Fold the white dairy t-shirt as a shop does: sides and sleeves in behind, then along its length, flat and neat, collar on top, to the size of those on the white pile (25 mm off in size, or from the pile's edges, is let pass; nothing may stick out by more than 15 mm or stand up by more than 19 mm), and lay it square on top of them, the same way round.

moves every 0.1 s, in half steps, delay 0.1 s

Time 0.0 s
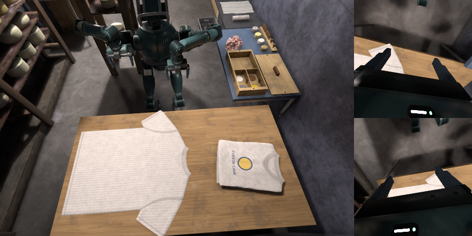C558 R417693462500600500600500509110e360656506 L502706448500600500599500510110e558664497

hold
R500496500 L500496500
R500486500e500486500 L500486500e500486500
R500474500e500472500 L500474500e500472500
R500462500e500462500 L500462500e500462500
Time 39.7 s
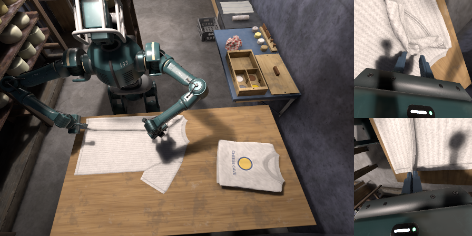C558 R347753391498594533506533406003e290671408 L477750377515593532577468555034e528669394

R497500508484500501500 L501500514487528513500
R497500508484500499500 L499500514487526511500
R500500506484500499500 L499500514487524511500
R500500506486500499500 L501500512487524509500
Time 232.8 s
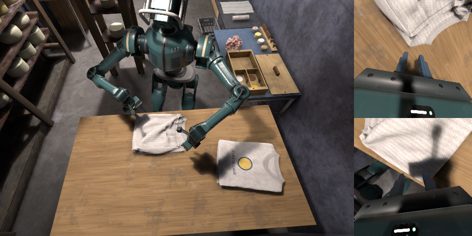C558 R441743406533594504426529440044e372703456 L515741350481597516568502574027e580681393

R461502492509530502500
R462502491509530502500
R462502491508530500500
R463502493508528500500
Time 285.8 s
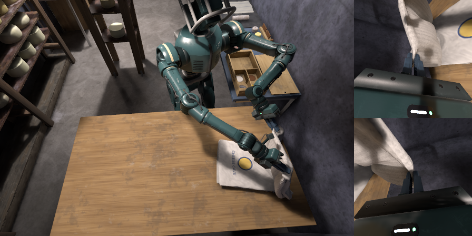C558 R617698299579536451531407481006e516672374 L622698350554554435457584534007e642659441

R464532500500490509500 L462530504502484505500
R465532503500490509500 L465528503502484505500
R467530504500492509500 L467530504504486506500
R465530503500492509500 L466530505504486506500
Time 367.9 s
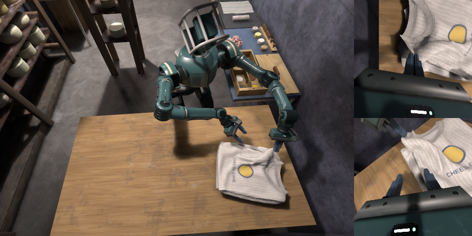C558 R593736358571561465456500410055e484680371 L636739340495588452401500511002e641705440

R500492491497474496500 L509512509504500500500
R501496494498480499500 L507514508504500500500
R500494496498484499500e497486505 L507514508504500500500
R499496497499490497500 L507514508505500498500
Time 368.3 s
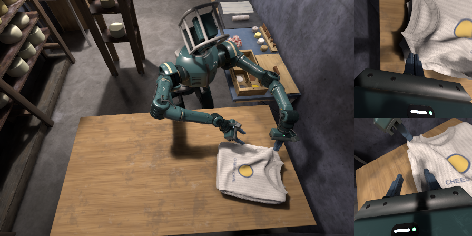C558 R593734356578559479474500404055e480677372 L638742342495590456401500511002e642706440

L507514508
L505514507504500500500
L507514508504498500500
L505514507504500500500
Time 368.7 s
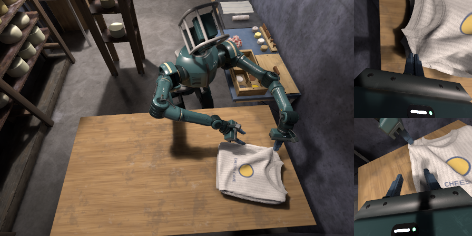C558 R593734355580558482478500402055e480676372 L640745344495591459401500511002e642707441

L508512506504500500500
L504508504503500499500
hold
hold
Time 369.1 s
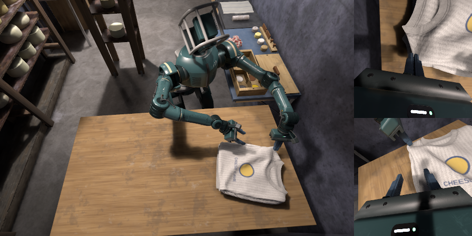C558 R593734355580558482478500402055e480677372 L641748345495592461401500511002e642708441

hold
hold
R499502502501502503500 L497494496498500499500
R500504504500506504497 L493490492497500501500
R500504504502508505500 L487488489497502501500
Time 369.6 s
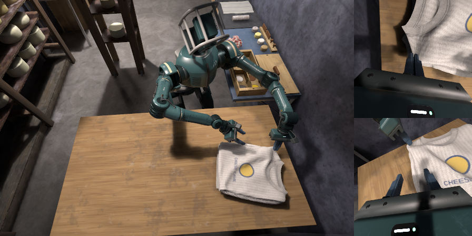C558 R593734356579559481477500403055e480676372 L640747345496592460401500511002e642708441

R498506504503510504496 L487486489496502500500
R500506504502512505500 L487484487496502500500
R499508506502514505500 L485482486495502502500
R499510506504514506500 L483482485495502502500
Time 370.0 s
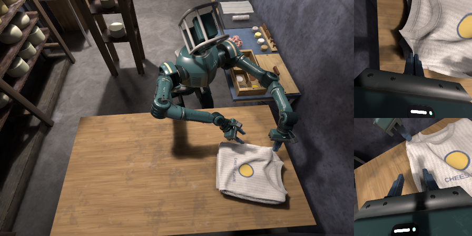C558 R593735357574562476469500405049e481677372 L638744342495591458401500512002e641707440

R499510506503514508495 L481480484493502501500
R498508508503514508500 L480478481493502501500
R498508508502514505500 L480478481493502501500
R499508506502514505500 L479476480493502501500
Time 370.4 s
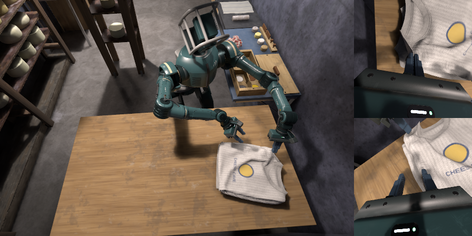C558 R593737358568567469459500409044e484677372 L634739338493588454401499514002e639705438

R500506504502512505495 L477476479493502501500
R498504504502508505500 L478474478492502503500
R498504504501506503500 L476472477492502503500
R499502502502504501500 L475472479491502500500
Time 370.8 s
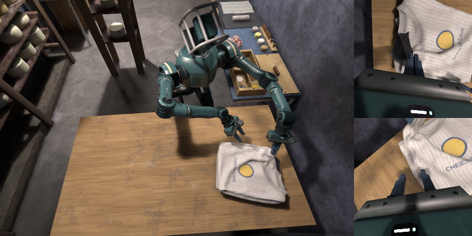C558 R592739359563569465452500412039e487676372 L629734334491585449401499515002e636703435

L476474477491502500500
L474472476490504502500
L474470476492504503500
L474470476492502503500
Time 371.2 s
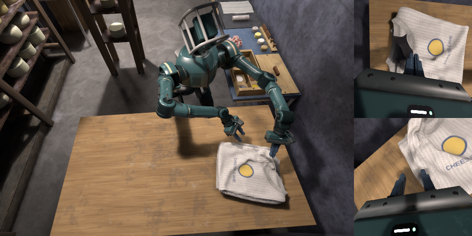C558 R592739359562570465451500413039e488676372 L623728329489582443402499518002e633701433

L474472476490502502500
L474472476491504500500
L476472477491504500500
L473472478490502502500
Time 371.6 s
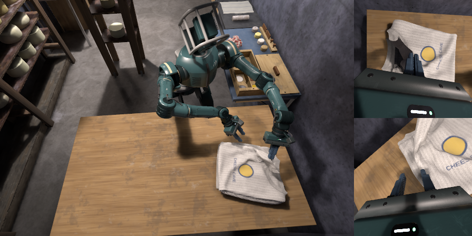C558 R592739359562570465451500413039e488676372 L617721323487578439402499520002e628699430

L475474479492502503500
L478474478493502501500
L478474478493502501500
L479476480493502501500
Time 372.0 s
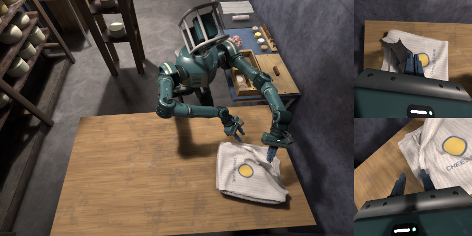C558 R592739359562570465451500413039e488676372 L612716318485574434402500521002e623696427

L479476480493502501500
L480478481493502501500
L481480484493502501500
L483482485495502502500
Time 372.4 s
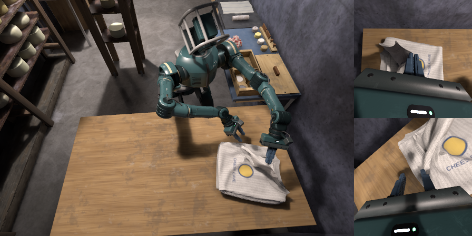C558 R592739359562570465451500413039e488676372 L607711314484570431403500523002e617693425

L485482486495502502500
L487484487495502502500
L488486487496502500500
L489488490496502500500
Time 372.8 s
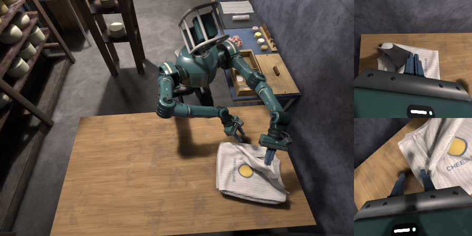C558 R592739359562570465451500413039e488676372 L604707311482567428403499524002e612691423

L489488490
hold
hold
hold
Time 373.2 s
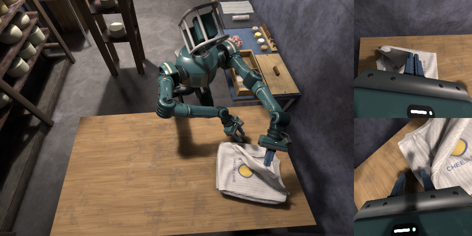C558 R592739359563570465451500413039e488676372 L602705310481566427403500525002e605688422

hold
hold
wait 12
R516508486499504502500
R530516470499506502500
